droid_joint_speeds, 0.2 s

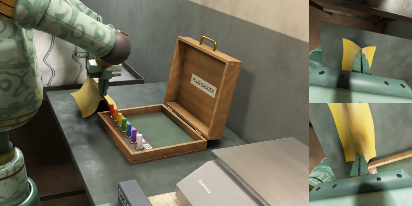R joints 63 -7 -91 71 -144 86 -30, 384 143 909, 2 19 -98, 100 -8 1, 3. L joints 88 60 -121 103 96 -66 -30, 398 349 907, 0 0 -100, 100 -8 0, 2. Torso joints 432. Base. Camera -29 -1107 1426, 41 83 -39, 91 -42 7

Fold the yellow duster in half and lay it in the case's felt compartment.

[0.45, 0.18, 0.08, 0.60, 0.09, 0.37, 0.14, 0.95, 0.50, 0.29, 0.11, 0.51, 0.27, -0.56, 0.32, 1.00, 0.000, 0.000, 0.000, 0.00]
